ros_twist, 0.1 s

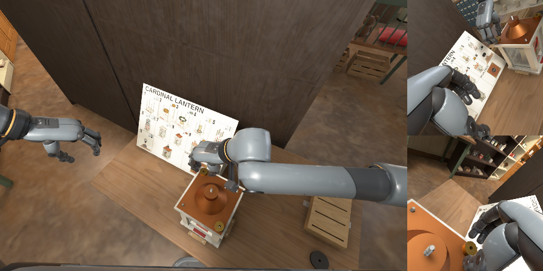R 391 5 1073, 2 3 -100, 47 88 3, 29, tips 16 23 124, 25 68 125, 6 70 125, -13 42 62. L 385 330 1168, 0 1 -100, -50 87 1, 45, tips 17 -16 123, 26 -77 125, 6 -77 125, -13 -40 66. Base. Head 1 53. Camera 124 2 1599, 60 1 -80, 2 -100 0

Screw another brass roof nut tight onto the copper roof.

right_twist: {linear: {x: -0.005, y: -0.011, z: -0.036}, angular: {x: 0.01, y: 0.05, z: 1.10}}
right_gripper: {position: 0.030}
right_thumb: {thumb_x: 0.000, thumb_y: 0.000, thumb_z: 0.000}
right_index: {index_x: 0.003, index_y: 0.011, index_z: -0.002}
right_middle: {middle_x: 0.000, middle_y: 0.000, middle_z: 0.000}
right_ring: {ring_x: 0.000, ring_y: 0.000, ring_z: 0.000}
left_twist: {linear: {x: 0.000, y: 0.000, z: 0.000}, angular: {x: 0.00, y: 0.00, z: 0.00}}
left_gripper: {position: 0.045}
left_thumb: {thumb_x: 0.000, thumb_y: 0.000, thumb_z: 0.000}
left_index: {index_x: 0.000, index_y: 0.000, index_z: 0.000}
left_middle: {middle_x: 0.000, middle_y: 0.000, middle_z: 0.000}
left_ring: {ring_x: 0.000, ring_y: 0.000, ring_z: 0.000}
cmd_vel: {linear: {x: 0.000, y: 0.000}, angular: {z: 0.00}}
head: {pan: 0.00, tilt: 0.00}
